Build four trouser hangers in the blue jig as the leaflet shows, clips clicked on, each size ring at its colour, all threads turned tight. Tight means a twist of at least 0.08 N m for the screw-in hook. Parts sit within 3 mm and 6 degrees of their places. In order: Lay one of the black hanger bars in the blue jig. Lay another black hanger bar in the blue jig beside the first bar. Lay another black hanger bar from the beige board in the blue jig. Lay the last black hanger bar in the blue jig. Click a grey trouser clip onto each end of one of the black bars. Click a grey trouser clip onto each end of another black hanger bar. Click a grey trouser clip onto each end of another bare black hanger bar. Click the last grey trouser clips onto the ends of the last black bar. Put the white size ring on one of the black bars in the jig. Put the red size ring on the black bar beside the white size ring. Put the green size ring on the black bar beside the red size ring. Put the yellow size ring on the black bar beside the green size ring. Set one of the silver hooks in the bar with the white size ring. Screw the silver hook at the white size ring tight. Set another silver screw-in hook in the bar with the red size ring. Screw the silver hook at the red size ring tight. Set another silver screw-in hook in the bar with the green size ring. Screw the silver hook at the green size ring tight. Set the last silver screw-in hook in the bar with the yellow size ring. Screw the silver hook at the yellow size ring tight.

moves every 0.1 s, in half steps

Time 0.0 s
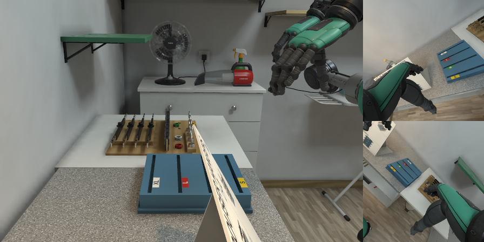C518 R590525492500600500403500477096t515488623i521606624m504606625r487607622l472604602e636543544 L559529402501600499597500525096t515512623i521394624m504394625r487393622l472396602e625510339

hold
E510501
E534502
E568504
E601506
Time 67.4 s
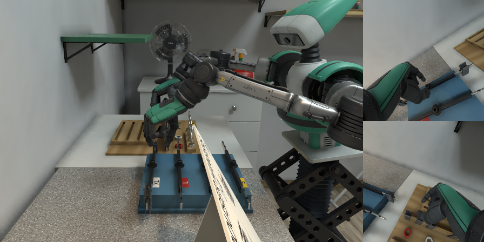C518 R485574504498592461400497497013t515527624i515567625m507543574r490540566l479539560e544539603 L485575439495599513600505505014t515473624i515433625m507457574r490460566l479461559e588545397

R504502525504500499500 L507502607509502498500e462492517
R505502538506500499500 L506502603507502497500
R507504562508500499500 L505506605507502497500
R507506585508500499500 L507508607509502498500
R509514593509500498500 L507512607509502498500
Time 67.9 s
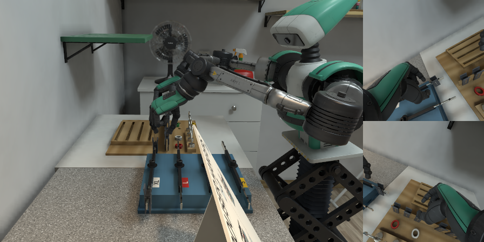C518 R486575517499594466400498497013t515527624i515567625m507543574r490540566l479539560e549540612 L486576467497598519600502504014t515473624i515433625m507456574r490460566l479461559e577545402

R510518591511500498500e538502558 L508518603507502497500
R510524581511500498500e537502552 L506526599507500497500e453502536
R507528574510500500500e536506545 L507530597507500497500e454502538
R506526556506500499500 L504524576506502499500
R504516533504500499500 L504516545504502499500
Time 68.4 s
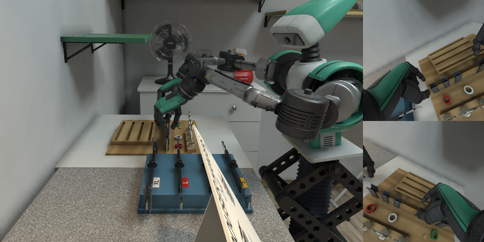C518 R488581537499596473400499497013t515527624i515567625m507543574r490540566l479539560e558541625 L488582491500597524600500503014t515473624i515433625m507456574r490460566l479461559e565546412

R504508513 L501508518
R501502504
R500502502 L500502500
hold
hold
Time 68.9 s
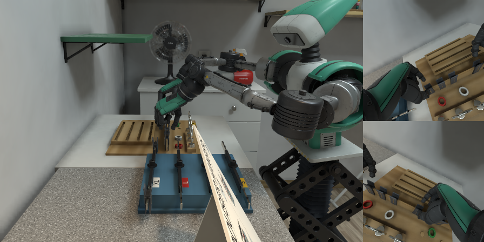C518 R488582539500597474400499497013t515527624i515567625m507543574r490540566l479539560e559542626 L488583494500597525600499502014t515473624i515433625m507456574r490460566l479461559e564546413

hold
hold
R498508500 L500508500
R498518502 L500516500
R498526502 L500526502
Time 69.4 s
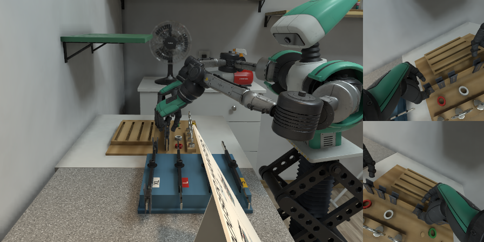C518 R488585539500597474400499497013t515527624i515567625m507543574r490540566l479539560e559543626 L488585494500597525600499502014t515473624i515433625m507456574r490460566l479461559e564547413

R500530500t500503500i500497500 L500530500t500498500i500503500
R500532500t500505500i500495500 L500532500t500496500i500505500
R500530500i500495500 L500530500t500496500i500505500
R500518500502498500500t500504500i501494500 L500520500t500496500i500505500
R502508500t500504500i501495500 Lt500496500i500505500
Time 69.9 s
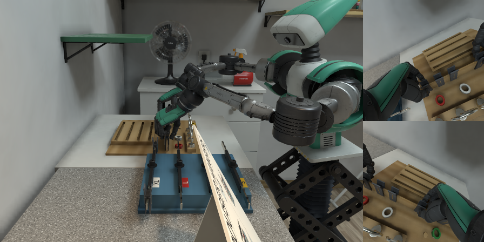C518 R488591539500597475400499496004t515533624i516560626m507543574r490540566l479539560e559545626 L488592494500597525600499502006t515468624i516439626m507456574r490460566l479461559e564550413

R502500500500500500500t500504500i501494500 Lt500496500i500505500
Rt500502500i500496500 Lt500496500i501506500
Rt500503498i500495498m500500499 Lt500500499i500502500
R500500500t501508497i501491496m500500497r500500498l500500498 Lt500496499i501506498m500500499
Rt501512496i502489495r500500497 Lt501491497i502510496m500500497r500500497l500500498
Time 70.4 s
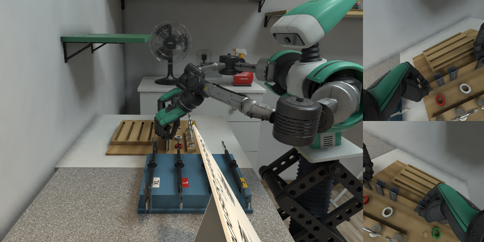C518 R488591539500597475400500497002t515534624i516557625m507543572r490540565l479539559e559546626 L488592494500597525600499502002t515467624i516442626m507456574r490460566l479461559e564550413

Rm500500497r500500497l501500497 Lt501488497i502511496
R500494500i502490497m500500497r500500497 L502494500m500500497r500500497l501500497
R500474500m500500497r500500497l501501497 L502474500i502511496m500500497r500500497
R500450500m500500497r500500497e498478498 L502450500m500500497l501499498
R502428500e498468498 L502430500m500500497r500500497l500500498e498470502
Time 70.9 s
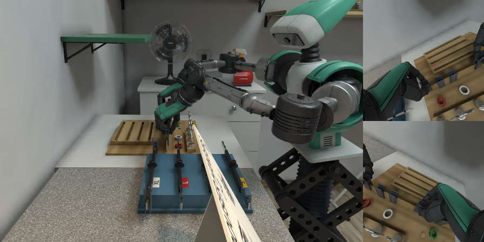C518 R488585540500597475400500497001t515534624i517558625m507544568r490540560l479540555e559544626 L488585494500597525600500502001t515466624i517443625m507456569r490460561l479460555e564549413

R503422496m500500497r500500497l500500498e497468493 L501422494e500466500
R504434476 L504434468i501511496m500500497r500499497l500500498e517474485
R507454452m500500497l500500498 L508456436e539488464
R511468429m500500497r500501498l500501498 L511468408m500500497r500499498l500499498e553494455
R513470417 L511470396
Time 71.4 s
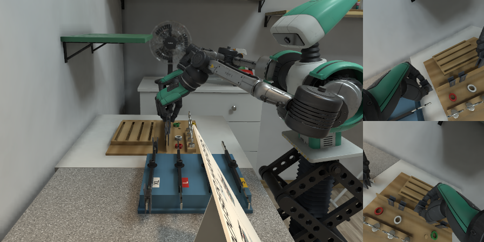C518 R489571529500597475400500497001t515535624i517558625m507544564r491540557l479540552e555537620 L489572481500597525600500503001t515466624i516443625m507456565r490459558l479460553e570543407

R515476409 L513478395
R515478409t502510497m500501499r499502499l500501499 L513482395t502488496m500499498r500499499l500499499
R515486409e465480426 L513488395
R514492415e472480432 L514492393
R509498441 L514496393t502489497r499499499l500499499
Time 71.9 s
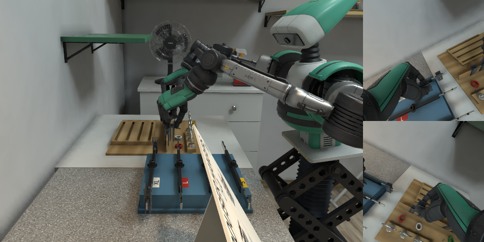C518 R493568507500597475400500497002t515534624i517558625m507545563r490542556l478542551e546532603 L493568453500597526600500502002t515466624i516443625m507455563r490458557l478459551e586544397

R506500467 L512498392
R505500470 L513500395
R508500455 L513502395500498500500
R511502431 L514504393
R514508411 L512510390
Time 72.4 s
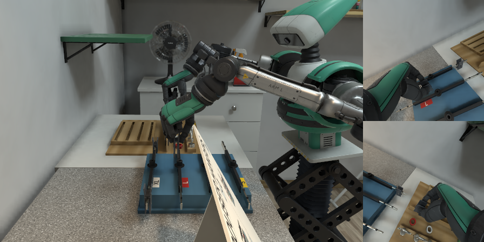C518 R495568494500597475400499497002t515534624i517558625m507545563r490542556l478542551e542532593 L496569426499596527600500503002t516466624i516443625m507455563r490458556l478458551e600545393

R515514405e486494412 L512514392
R515516409e491498417 L513516395
R513518417e496498422 L513520399
R513524427 L513522407
R509516451 L508518436
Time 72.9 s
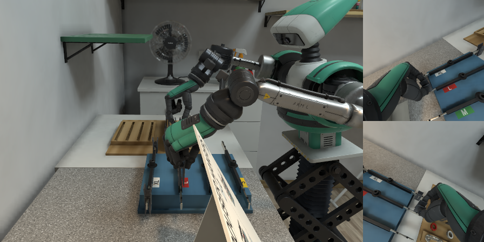C518 R499573473500597475400499497002t515534624i517558625m507545563r490542556l478542551e540531572 L499574400499596527600500503002t516466624i516443625m507455563r490458556l478458551e607545392

R504510476 L504512466
R501502494 L502502488
R500500500 L501498496
hold
L500500500
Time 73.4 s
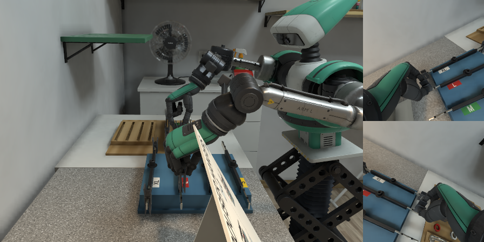C518 R499574471500597475400499497002t515534624i517558625m507545563r490542556l478542551e540532569 L500575397499596527600500503002t516466624i516443625m507455563r490458556l478458551e607546392

hold
R500500500
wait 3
R502508502502506502500 L500506502
R504518503503510505500 L497514504500502500500
R504530503504508503500 L497526504
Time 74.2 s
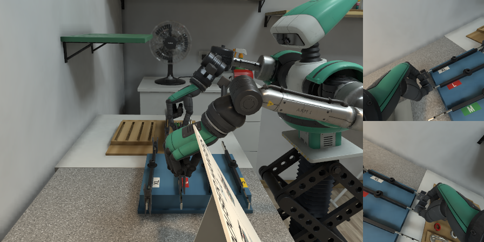C518 R499575471498597475400498499002t515534624i517558625m507545563r490542556l478542551e540532568 L500576397499596527600500503002t516466624i516443625m507455563r490458556l478458551e607546392

R502532500502504500500 L500530502
R502522500500502500500 L500522502
hold
hold
hold
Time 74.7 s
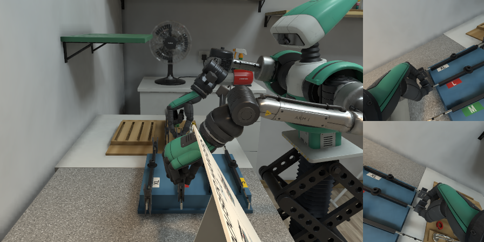C518 R499580471497597476400497502002t515534624i517558625m507545563r490542556l478542551e540534568 L499581397499596527600500503002t516466624i516443625m507455563r490458556l478458551e607546392

R500514500t504520492i503481491m500500501r500500501l500500501 L502512500t502478492i504520492m500500501r500499501l501501501
R500526500t505533484i506469482m500500502 L502526498t504466483i507532483m500500502r500500501
R500534500t506538480i507464478m500500501 L500534498t505461479i505537477m500500501
R500530500r500501499 L500532500t503461478i500538476
R500526500498500500500m500500499l500500499 L500528500t506462479i507538476m500500499r500499499l500499499
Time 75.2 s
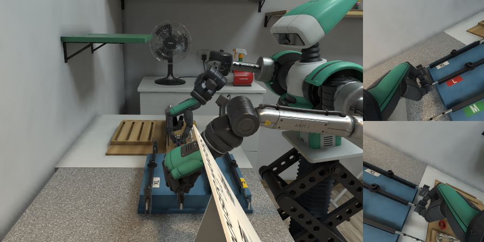C518 R499586471497597476400497502000t516536624i516557625m507545564r490542557l478542552e540537568 L499587397499596527600500503000t514464624i517443625m507455564r490458557l478459552e608547392

R502522500e499504504 L502520500
R502520500 L502518500
R502524500 L502524500
R500530500 L500530500
R500536500 L500536500
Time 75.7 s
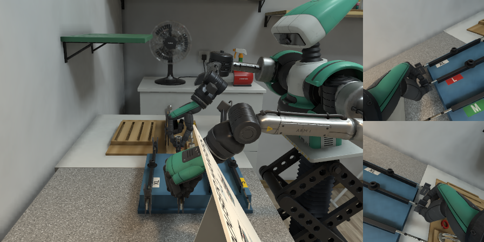C518 R499588471495597474400496502000t516536623i516557625m507545563r490543556l478542551e540538568 L500589397497596527600502503000t515463623i516443625m507455563r490457556l478458551e609547392

R500536498 L498536500499500496500
hold
R498534498
hold
R498530498t502528487i505471485 L500530498t504471486i506531484
R500516500502500498500t501510497i502489497 L500516500500500498500t501490496i502511496
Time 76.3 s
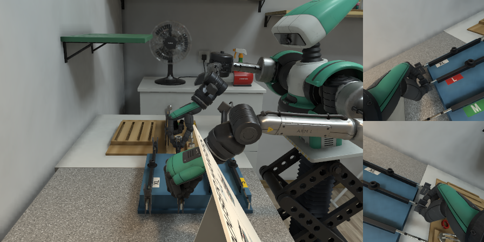C518 R499589471495596474400496502000t517537623i517558625m507545563r490543556l478542551e539539568 L500589397497596526600502503000t515463623i516442625m507455563r490457556l478458551e609547392

R500502500500500500500t500499500i500501500 L502500500500500500500t500501500i500499500
R500498500t500499500i499501500 L502498500t500501500
Rt500498500i499501500 L502498500t500502500i499499500
Rt500498500i499501500 Lt500502500i499499500
R502496500i500502499 L500494500t500503500i499498500
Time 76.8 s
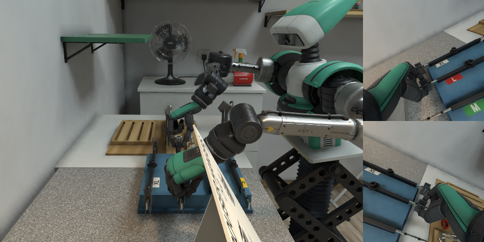C518 R499588471495596474400495502004t517533623i516561626m507545563r490543556l478542551e539538569 L500589397497596526600502503004t514466623i515439626m507455563r490457556l478458551e610547392

R500486500t499494500i499507499m500500503r500499504l501499503 L500484500t501507500i500493499m500500503r500500503l500501501
R500472500i499506500m500500505 L500472502t501506501m500502507r500501504l501502505
R500462502t499495501m500499504r500498507l501498506 L500464502i500496500m500501504r500502507l500502504
R499460506m499499507l500499503e503480507 L499460506m500502505l501502506
R495468528r500501503l500500503e502480525 L497468536m500501504r500500503
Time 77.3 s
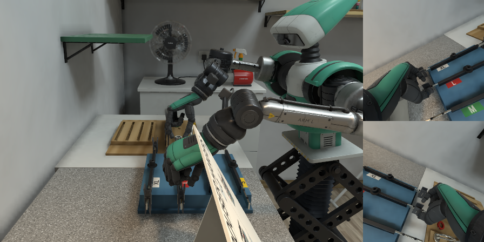C518 R499580472495596474400495502013t516527624i515567625m506543570r490541563l478540556e540535570 L500581398497596526600503503013t515473624i515433626m507457570r490459563l478461557e609546392

R492480555m500500505r500500502l500500502e500488553 L493480574r500500502l501500504
R489486581500498498500m500500502r500500502e502494578 L489486604m499500502r500500502l500500502
R487488595m500500502e507498593 L487488616m499499502
R485492603500498498500r500499501l501500501e513502596 L486492619500500498500r500501501
R485494605500498498500r500499501e520504599 L486494619r500501501
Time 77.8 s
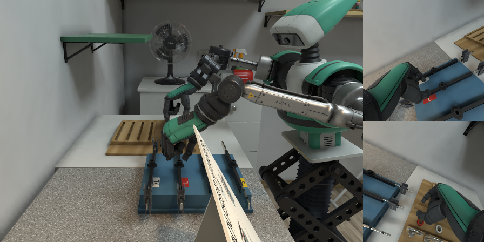C518 R496577494496596474400496501013t515527624i515567625m506543574r490541565l479540559e541534589 L496578425498596526600502503013t515473624i515433626m506457573r490459565l478461560e605547392

R486498599500498498500e524504590 L489496618e454496508
R488500587500498498500l500500501e526506578 L489498618e449494511
R492500568e522506557 L487498618
R493500552e519502542 L487502618500500498500
R493500548500498498500 L489502618
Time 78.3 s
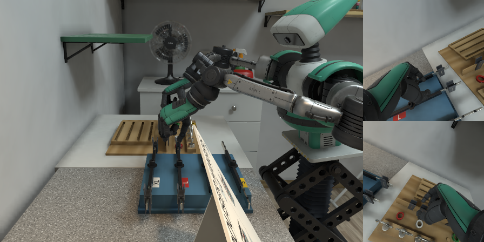C518 R493577513497596474400497500013t515527624i515567625m506543574r490540566l479540560e547535607 L493577456499597526600501503013t515473624i515433626m506457574r490460566l478461560e591546396

R491500559 L489502618
R489502581500498498500 L487502618
R486506601 L487506618
R484510607500498498500 L489510618500500498500e423496553
R485516603 L489514618e426494558
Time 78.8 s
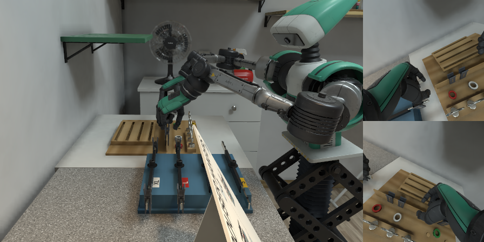C518 R490579535500596474400499498013t515527624i515567625m506543574r490540566l479540560e556538622 L490579486500597525600499503013t515473624i515433626m506457574r490460566l478461560e571546406

R486520597502498498500 L487516614e429498564
R488522587 L489518606e437504564
R491514557500498500500 L493514572e459504545
R497506526 L497508538e479502525
R499500504 L498502512
